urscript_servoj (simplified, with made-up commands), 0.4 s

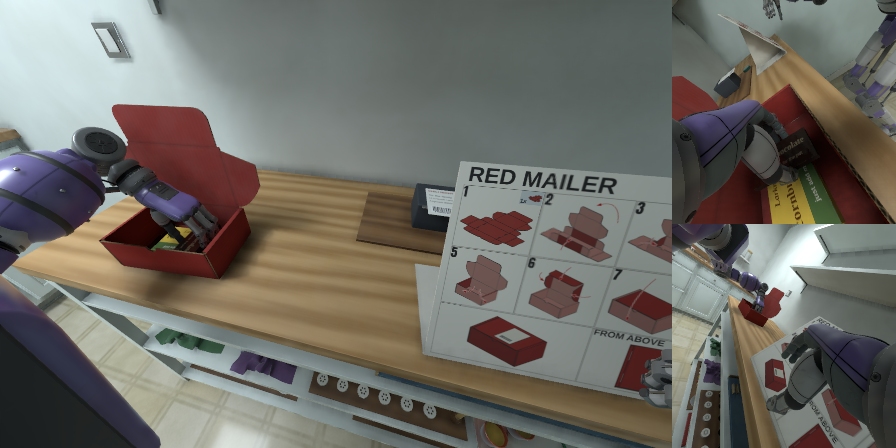R joints 25 46 35 126 116 -88 -42, 350 -241 127, 16 47 -87, 27 83 50, 67, tips 15 6 124, 21 88 126, 4 88 125, -13 88 121. L joints 21 71 27 82 109 -100 -82, 369 487 41, 1 -4 -100, -29 96 -4, 47, tips 13 -14 124, 21 -75 125, 4 -76 125, -13 -76 122. Torso joints 366. Base. Head 26 40. Camera 181 37 395, 69 33 -64, 43 -90 0
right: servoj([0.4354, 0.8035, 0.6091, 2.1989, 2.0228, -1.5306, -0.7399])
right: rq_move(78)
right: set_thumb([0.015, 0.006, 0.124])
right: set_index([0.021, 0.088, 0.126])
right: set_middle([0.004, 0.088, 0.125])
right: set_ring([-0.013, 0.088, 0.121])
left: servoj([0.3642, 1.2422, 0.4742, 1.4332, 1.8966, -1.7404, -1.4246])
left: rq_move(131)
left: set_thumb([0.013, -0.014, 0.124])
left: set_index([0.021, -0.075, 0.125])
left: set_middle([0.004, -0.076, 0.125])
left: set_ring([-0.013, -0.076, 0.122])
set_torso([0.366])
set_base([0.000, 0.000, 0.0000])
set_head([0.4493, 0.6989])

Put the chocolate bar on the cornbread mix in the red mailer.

left: servoj([0.3651, 1.2416, 0.4710, 1.4327, 1.8953, -1.7388, -1.4248])
left: rq_move(106)
left: set_thumb([0.014, -0.009, 0.124])
left: set_index([0.021, -0.079, 0.125])
left: set_middle([0.004, -0.080, 0.125])
left: set_ring([-0.013, -0.080, 0.122])
set_base([0.000, 0.000, -0.0004])
